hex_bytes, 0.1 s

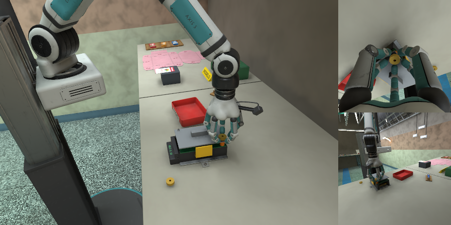R 139 461 578, 0 100 0, -99 0 -14, 35, tips 0 -26 146, 24 -8 147, 15 21 147, -15 21 147, -24 -8 147. Base. Camera 555, -5 52 85, 100 9 0

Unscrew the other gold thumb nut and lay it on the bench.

8028007FB7FD7FF82AC60800800800800800800800800800800800800800800800800800800
